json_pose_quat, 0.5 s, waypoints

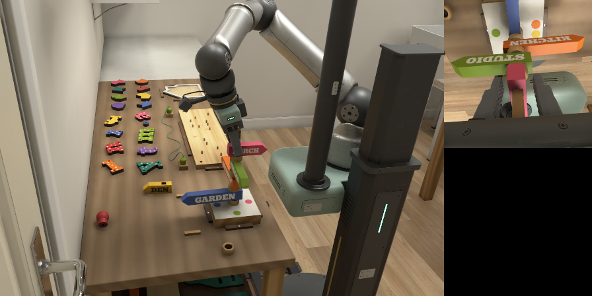R -51 366 202, 1 -28 -96, 100 1 1, 37. Base. Camera -915 607 679, 86 -21 -48, -21 -98 4
{"arm": {"position": [-0.051, 0.366, 0.202], "rotation": [0.104, 0.695, 0.704, -0.099], "gripper": 0.037}, "base": [0.000, 0.000, 0.000]}

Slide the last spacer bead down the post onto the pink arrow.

{"arm": {"position": [-0.076, 0.425, 0.275], "rotation": [0.067, 0.720, 0.687, -0.068]}}
